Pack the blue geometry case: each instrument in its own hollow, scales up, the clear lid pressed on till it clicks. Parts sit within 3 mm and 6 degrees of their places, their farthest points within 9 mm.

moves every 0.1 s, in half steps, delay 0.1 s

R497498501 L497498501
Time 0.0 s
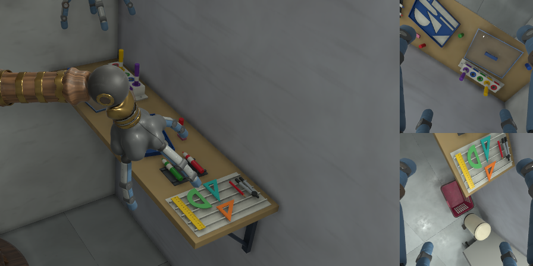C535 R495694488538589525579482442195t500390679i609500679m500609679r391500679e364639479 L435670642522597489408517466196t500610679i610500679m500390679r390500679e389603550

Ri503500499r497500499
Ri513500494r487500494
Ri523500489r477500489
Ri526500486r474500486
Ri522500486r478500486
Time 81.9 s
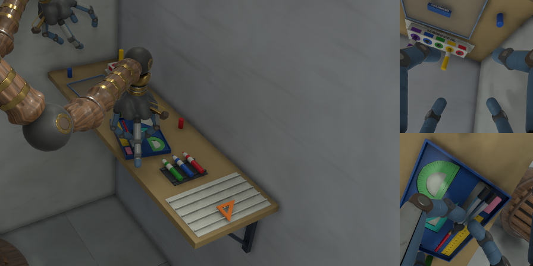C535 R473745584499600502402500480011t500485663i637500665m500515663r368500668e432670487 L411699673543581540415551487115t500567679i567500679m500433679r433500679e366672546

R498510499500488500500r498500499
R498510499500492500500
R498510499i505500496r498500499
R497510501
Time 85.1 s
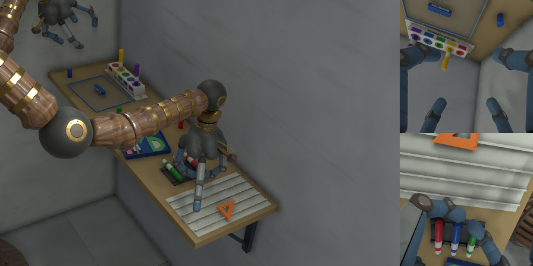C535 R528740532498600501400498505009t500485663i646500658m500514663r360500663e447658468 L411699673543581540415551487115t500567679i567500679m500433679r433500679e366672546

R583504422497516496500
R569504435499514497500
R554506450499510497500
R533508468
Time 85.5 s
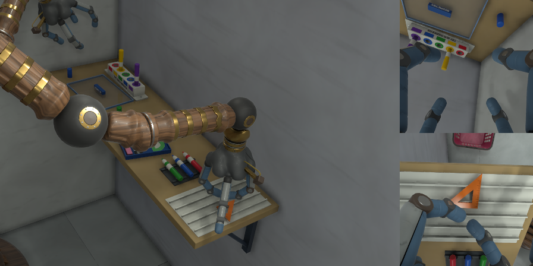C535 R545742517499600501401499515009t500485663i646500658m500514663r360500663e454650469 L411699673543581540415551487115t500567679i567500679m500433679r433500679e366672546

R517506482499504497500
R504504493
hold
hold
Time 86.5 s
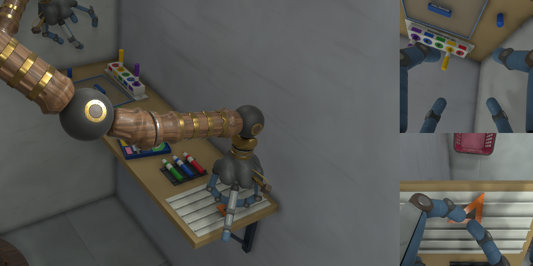C535 R547744515500600500401500517009t500485663i646500658m500514663r360500663e456649470 L411699673543581540415551487115t500567679i567500679m500433679r433500679e366672546

hold
R496504500500502500500
R496510500500504500500
R496516500500504500500
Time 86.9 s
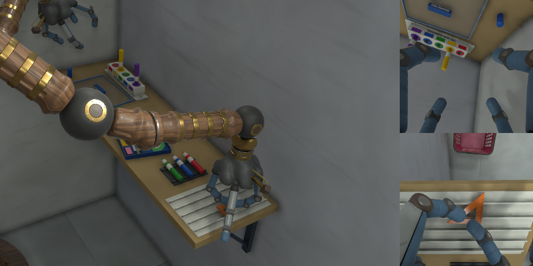C535 R547745515500600500402500519009t500485663i646500658m500514663r360500663e456649471 L411699673543581540415551487115t500567679i567500679m500433679r433500679e366672546

R496518500500504500500
R496516498
R497510501
R497504501
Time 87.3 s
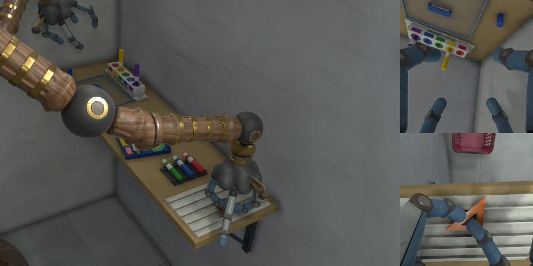C535 R547749515499600500402499520009t500485663i646500658m500514662r360500663e456648473 L411699673543581540415551487115t500567679i567500679m500433679r433500679e366672546

R497500501
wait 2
Rt500503500m500499501
Rt500505500m500496501
Rt500505500
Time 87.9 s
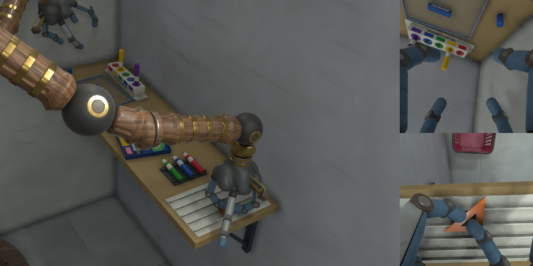C535 R547750515499600500402499520005t500488663i646500658m500513663r360500663e456648474 L411699673543581540415551487115t500567679i567500679m500433679r433500679e366672546

Rt500501500m499500500
Rt500501498i499500501m500498497r496500496
Ri497500502r497500498
Ri496500503r498500498
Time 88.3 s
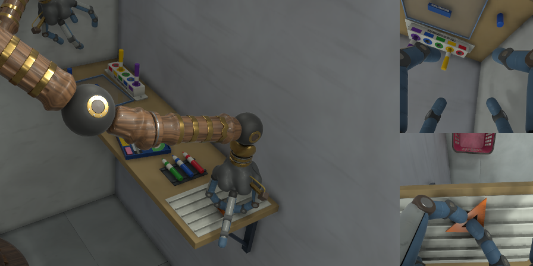C535 R547750515500600500402500520005t500488663i644500659m500513663r360500663e456648474 L411699673543581540415551487115t500567679i567500679m500433679r433500679e366672546

Rm500498499r498500499
Ri495500504
Rr503500502
Rr502500501
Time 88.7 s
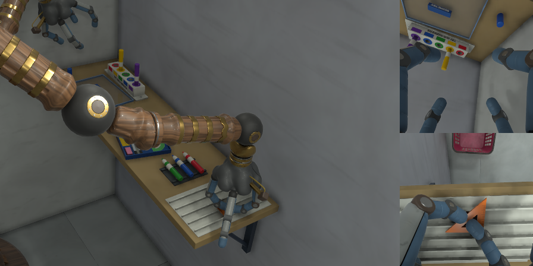C535 R547750515500600500402500520005t500488663i639500663m500513663r360500663e456648474 L411699673543581540415551487115t500567679i567500679m500433679r433500679e366672546

R494492503500502500500
R490484506500504500500
R479478518500510500500
R462476537500520500500
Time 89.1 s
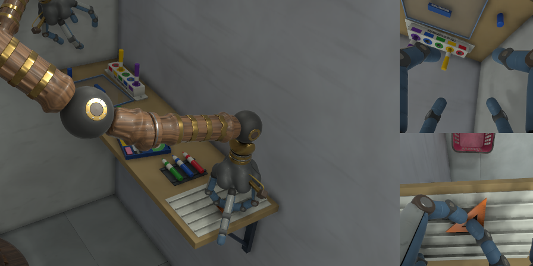C535 R546747517500600501403499524005t500488663i638500664m500513663r365500667e454650472 L411699673543581540415551487115t500567679i567500679m500433679r433500679e366672546

R446476555500530500500e480524499
R433478571499540502500
R426482583499544502500
R422486590501546503500
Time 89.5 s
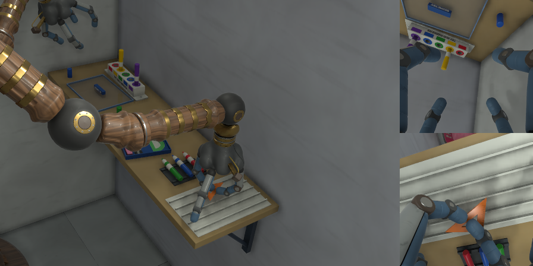C535 R532743532500600500414500551005t500488663i638500664m500513663r365500667e447658472 L411699673543581540415551487115t500567679i567500679m500433679r433500679e366672546

R423488593501548503500
R426490592501548503500
R427492595500548504500
R428494596498548504500
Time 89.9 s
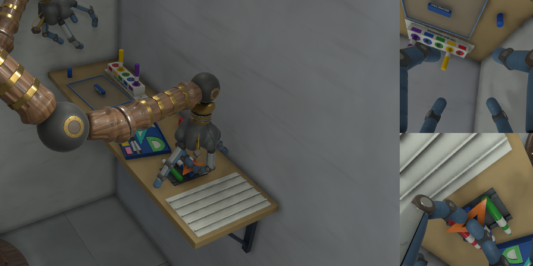C535 R516740552498600501439498579005t500488663i638500664m500513663r365500667e441664480 L411699673543581540415551487115t500567679i567500679m500433679r433500679e366672546

R430496596499548502500
R432496597499548502500
R434498598501548503500e491496559
R436500599501548503500i499500501m500497498e493492560
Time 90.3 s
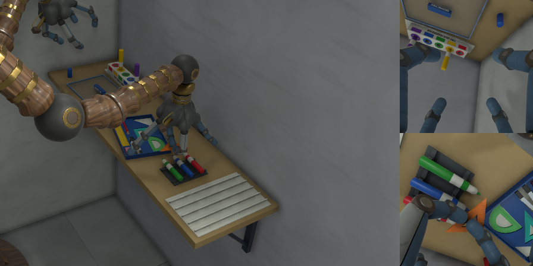C535 R501740574497600501472498596005t500488663i638500664m500513663r365500667e436666493 L411699673543581540415551487115t500567679i567500679m500433679r433500679e366672546

R438500599499548502500
R440500599499548502500
R442502600501548503500
R444504600501546503500
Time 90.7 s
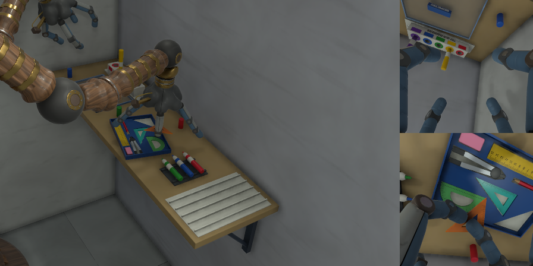C535 R488741597496600501510499599005t500488663i637500665m500513663r365500667e434663508 L411699673543581540415551487115t500567679i567500679m500433679r433500679e366672546

R450506589500542500500
R460508574500534500500
R472510553502524501500
R484508530502516501500
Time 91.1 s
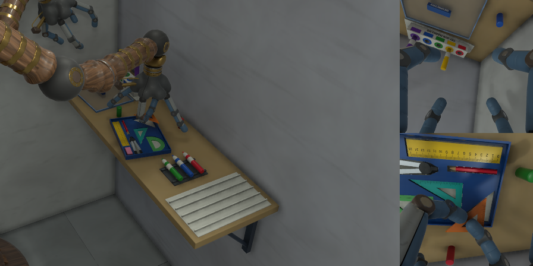C535 R479743614495600501536501593005t500488663i637500665m500513663r365500667e431658523 L411699673543581540415551487115t500567679i567500679m500433679r433500679e366672546

R492508511
R496502503
hold
hold
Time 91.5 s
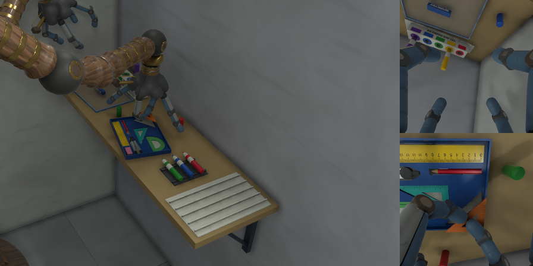C535 R478744616495600502539500592005t500488663i637500665m500513663r365500667e430657524 L411699673543581540415551487115t500567679i567500679m500433679r433500679e366672546

hold
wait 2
R500498496
hold
hold
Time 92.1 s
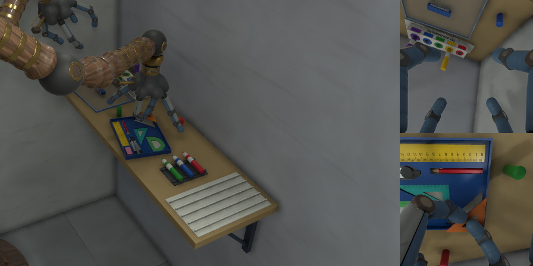C535 R478744615495600502539500592005t500488663i637500665m500513663r365500667e431657524 L411699673543581540415551487115t500567679i567500679m500433679r433500679e366672546

R499498497
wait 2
R498502499
R498508499
R499512497
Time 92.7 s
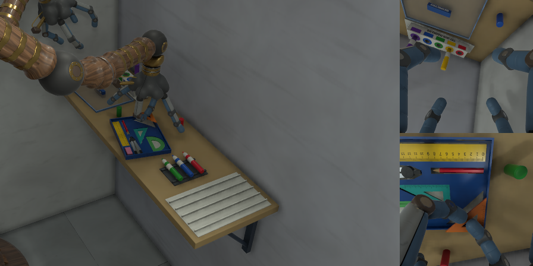C535 R479745615495600502539500592005t500488663i637500665m500513663r365500667e430657525 L411699673543581540415551487115t500567679i567500679m500433679r433500679e366672546

R497512496
R497510496
R499508497
hold
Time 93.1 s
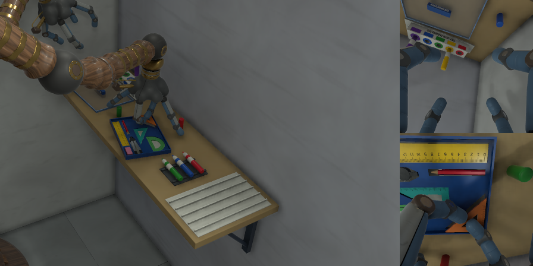C535 R479748615495600502539500592005t500488663i637500665m500513663r365500667e430657525 L411699673543581540415551487115t500567679i567500679m500433679r433500679e366672546

R498500499t500501500m500498498r495500496
Rt500501500m500499499r498500499
Rt500499500m500501500r499500500
R499498497m500502500
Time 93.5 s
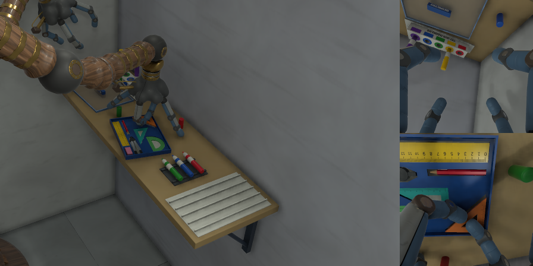C535 R479749615495600502539500592005t500488663i637500665m500513663r364500666e430657525 L411699673543581540415551487115t500567679i567500679m500433679r433500679e366672546

Rt500498499m500502500r501500501
Rt500498500i504500497r496500497
Rt500498500i506500495r492500494
Ri507500494
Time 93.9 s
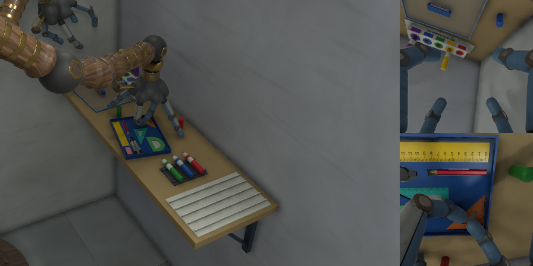C535 R479749615495600502539500592009t500486663i639500664m500514663r363500666e430657525 L411699673543581540415551487115t500567679i567500679m500433679r433500679e366672546

Ri505500495r494500495
Ri504500497
Rr495500496
R499496497r497500497 Lt500497500i497500500m500503500r503500500
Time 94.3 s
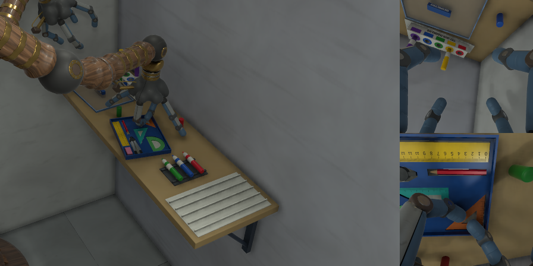C535 R479749615495600502539500592010t500485663i645500658m500515663r357500660e430657525 L411699673543581540415551487115t500567679i567500679m500433679r433500679e366672546

R499490493501502498500 L499502497499500502500t500492500i491500500m500509500r509500500
R502480488r497500497 L503506495498502504500t500488500i488500500m500512500r512500500
R509470471501500494500 L508512493497504505500t500488500i488500500m500512500r512500500
R518462453503500490500 L514520491495504509500t500488500i487500500m500513500r513500500
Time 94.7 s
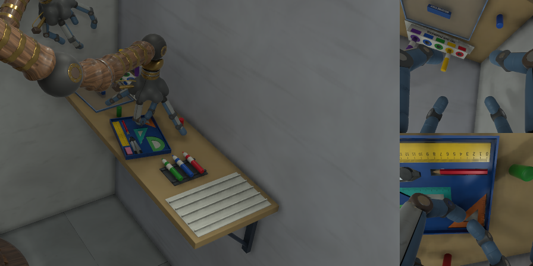C535 R480746613497600503540499592010t500485663i646500658m500515663r357500661e430660520 L411700673542582539414550487097t500558679i558500679m500442679r442500679e366672547

R528458431505500487500e498540424 L517526489495506513500t500488500i487500500m500513500r513500500
R536454415505500482500r496500496e492544414 L519532485493508517500t500488500i487500500m500513500r513500500
R539456405504500480500 L522534484491510518500t500488500i487500500m500513500r513500500
R538458403504500480500 L523536487491510518500t500488500i487500500m500513500r513500500
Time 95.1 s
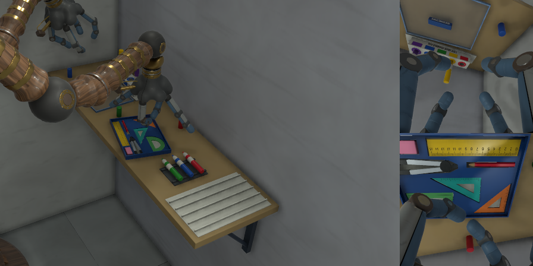C535 R487736598509599507539491592010t500485663i646500658m500515663r357500660e426671501 L416707670534588532409539490066t500543679i543500679m500457679r457500679e367673550

R538460403504502480500r497500497 L523538487490510515500t500488500i487500499m500513499r513500499
R541462402504502480500 L523536487490510515500t500496499i493500498m500507498r507500498
R542462400504500480500 L524536485490510515500t500488495i482500492m500518492r518500492
R542464400504500480500r497500497 L524536485490510515500t500499500i499500500m500501500r501500500e524490522
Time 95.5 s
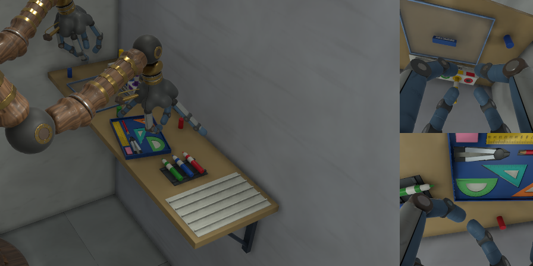C535 R496727577524596511537480591010t500485663i646500658m500515663r358500661e416680486 L421716667525594523404526494042t500531678i530500678m500470678r470500678e370673556

R542466400505502478500 L523536487490510515500t500491497i488500495m500512495r512500495
R542466400505502478500 L524536488490510515500t500504503i506500504m500494504r494500504
R540466399503502477500r497500497 L523538487490510515500t500498499i496500499m500504499r504500499
R542466400503502477500 L523538487488510514500t500491495i486500493m500514493r514500493
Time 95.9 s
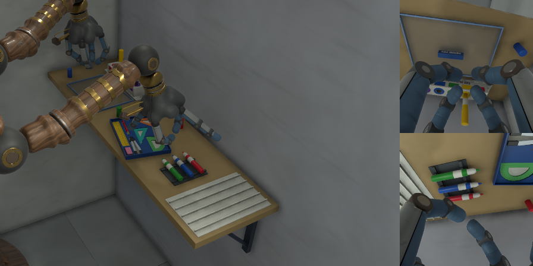C535 R507719555539591516533470590010t500485663i646500658m500515663r359500662e402686477 L426725664514598513401514500030t500526677i524500676m500476676r476500676e375671561

R541468402505500478500r497500497 L522538489488510514500t500502501i504500502m500496502r496500502
R538470407504500480500r497500497 L520534488489510512500
R534474420503502481500r497500497 L517528489490508510500
R525478436504502484500r497500497 L515524492494506508500e526484519
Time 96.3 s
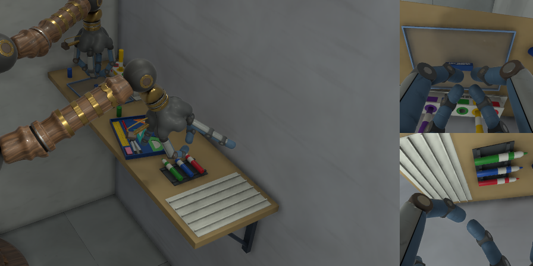C535 R516712534553583519528462588010t500485663i646500658m500515663r361500664e391689474 L431733661504600504400504507033t500527678i525500677m500475677r475500678e380669567

R516486457503502490500r497500497 L509516496495504504500e520488513
R509492475501502494500 L505508496496502503500
R503494490r495500496
Rr494500495
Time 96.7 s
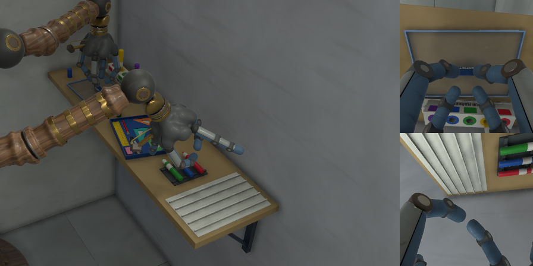C535 R520710525558579520526459587010t500485663i646500658m500515663r363500666e388690474 L433737659500600500400500510037t500529678i528500679m500472679r472500679e382667568

R497498501
Rr495500496
Rr495500496
Rr495500496
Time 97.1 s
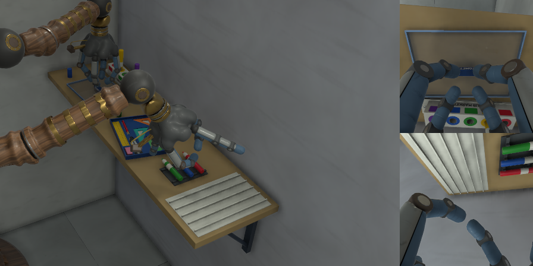C535 R520710525558579520526459587010t500485663i646500658m500515663r359500662e388690474 L433737659500600500400500510037t500529678i528500679m500472679r472500679e382667568

R496498503r497500497
hold
Rr498500498
R497498501
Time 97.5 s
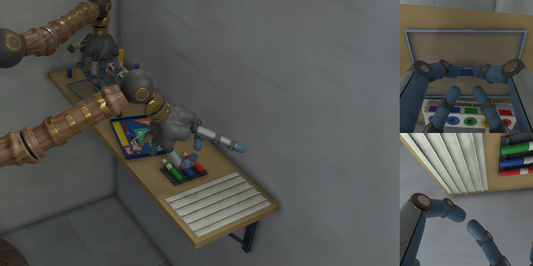C535 R520710526558579520526459587010t500485663i646500658m500515663r355500658e388690474 L433737660500600500400500510037t500529678i528500679m500472679r472500679e382667568

hold
hold
L497508501
L497518501
L497526501500502500500
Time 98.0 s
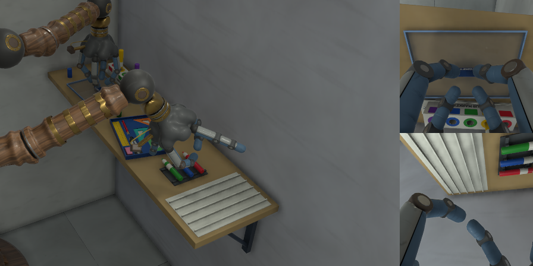C535 R520710526558579520526459587010t500485663i646500658m500515663r354500658e388690474 L433739660500600500400500510037t500529678i528500679m500472679r472500679e381668569

L498530499
L498526499
L497518501t500498500i498500500m500502500r502500500
L497510501t500496500i496500500m500504500r504500500
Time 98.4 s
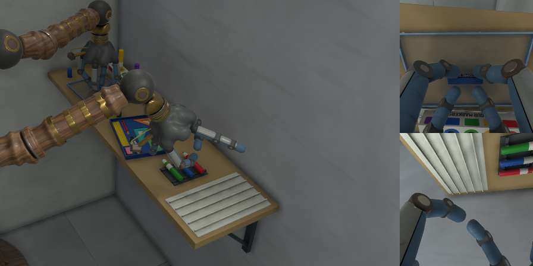C535 R520710526558579520526459587010t500485663i646500658m500515663r354500658e388690474 L433745660500600500401500511037t500528678i528500679m500472679r472500679e380669570

L498504499t500496500
Lt500496500i495500500m500505500r505500500
Lt500496500i495500500m500505500r505500500
Lt500496500m500505500r505500500
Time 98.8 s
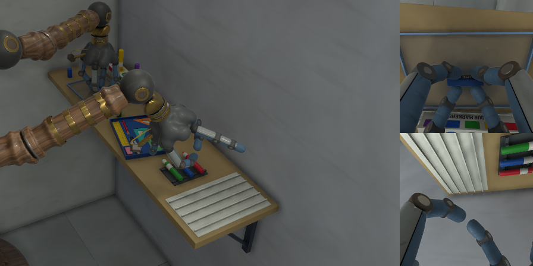C535 R520710526558579520526459587010t500485663i646500658m500515663r354500658e388690474 L433745659500600500401500510027t500523679i523500679m500477679r477500679e380669570

Lt500495500i495500500m500505500r505500500
Lt500498499i496500498m500504498r504500498
Lt500495496i490500494m500509494r509500494
L497502501t500491494i485500491m500514491r515500491
L497490501r514500492
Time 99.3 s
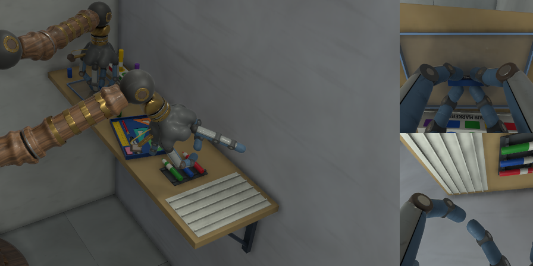C535 R520710526558579520526459587010t500485663i646500658m500515663r354500658e388690474 L433745660500600500401500510021t500521678i520501678m499480678r480499678e380669570

L500474500i488499494m502512494r512501494
L505454491i488498494e516486491
L510436481500502500500r511502494e520482484
L523422462500506500500r511503494e519480474
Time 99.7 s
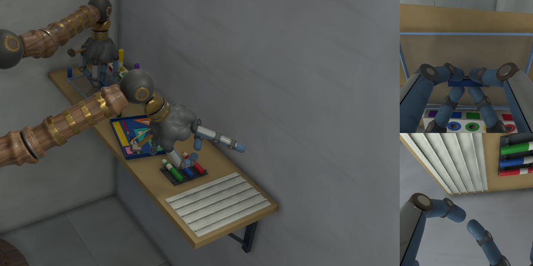C535 R520710526558579520526459587010t500485663i646500658m500515663r354500658e388690474 L434736658500600500401500511020t500521678i519501678m499481677r481499677e382667567

L536420442500508500500e518478466
L547430425499510502500e517478459
L555444414499512502500e515478456
L562460406500514500500e510478456
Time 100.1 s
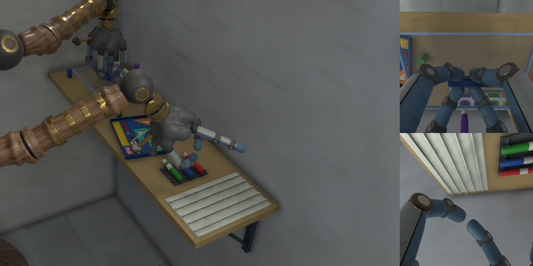C535 R520710526558579520526459587010t500485663i646500658m500515663r354500658e388690474 L445721642500600500402500519020t500521678i519501678m499481677r481499677e384663557

L564472402500514500500e507478458
L564486402497514501500i488497494m503511494r511504494e506480463
L564498402498514499500e507482465
L562512401498514499500e504484468
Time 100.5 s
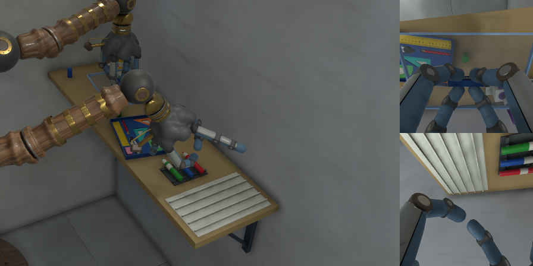C535 R520710526558579520526459587010t500485663i646500658m500515663r354500658e388690474 L459718620500600500404500529020t500521678i519501678m499481677r481499677e385659548

L561524403500514500500e504484475
L555542414500512500500e504488484
L548554423499510497500e505494491
L534560445499508497500e502500501
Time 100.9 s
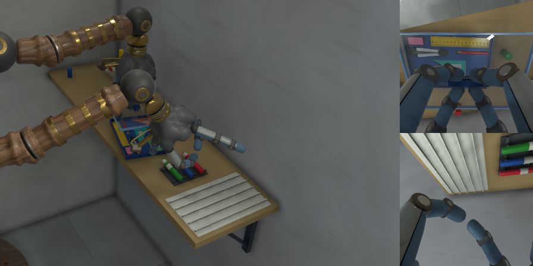C535 R520710526558579520526459587010t500485663i646500658m500515663r354500658e388690474 L472727600499600501407499538020t500521678i519501678m499481677r481499677e385657543

L520558467499506497500i488496494m504511495r511505494e502504510
L507546488e502504513
L501528498
L497510501
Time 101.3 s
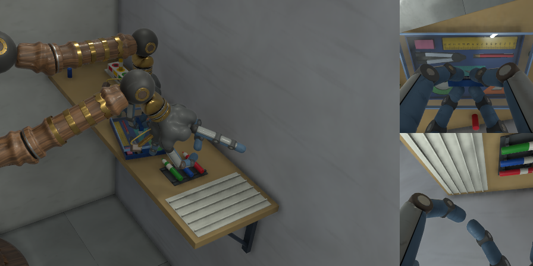C535 R520710526558579520526459587010t500485663i646500658m500515663r354500658e388690474 L475737596499600500409499540020t500521678i520501678m499481678r481500677e385658544

hold
L496498503
hold
Li488495493m505511494r511506494
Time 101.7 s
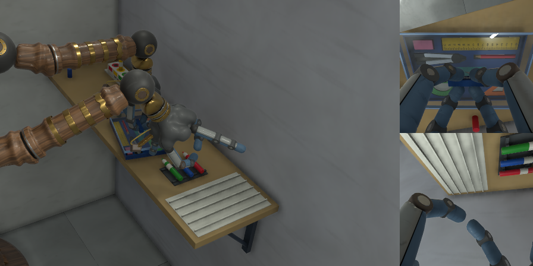C535 R520710526558579520526459587010t500485663i646500658m500515663r354500658e388690474 L475738596500600500409500540020t500521678i520501678m499481678r481500677e384658545

L497498501
hold
L497496501
hold
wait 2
